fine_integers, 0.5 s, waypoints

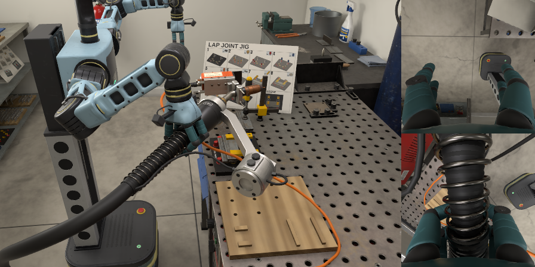R 372 -616 287, 11 -11 -99, -76 64 -16, 0, tips 19 -7 124, 19 4 126, -19 6 126, -19 -5 124. L 389 412 209, 0 0 -100, 0 -100 0, 112, tips 19 66 131, 19 -66 131, -19 -66 131, -19 66 131. Base. Camera 338 -1333 777, 8 85 -53, 100 -10 -1
37172,-61568,28723,-12977,27917,-2281,0,1853,-737,12446,1857,398,12566,-1857,566,12583,-1857,-541,12432,38916,41210,20873,-31375,5,61,11170,1855,6607,13105,1857,-6614,13101,-1857,-6614,13101,-1857,6609,13103,0,0,0

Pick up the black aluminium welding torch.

36918,-61082,29981,-13040,27832,-2094,0,1853,193,12038,1857,-1670,11074,-1857,-1530,11145,-1857,1079,11387,38777,41570,20780,-31425,-1,15,11170,1856,6607,13106,1857,-6614,13101,-1857,-6614,13101,-1857,6609,13103,0,-16,1
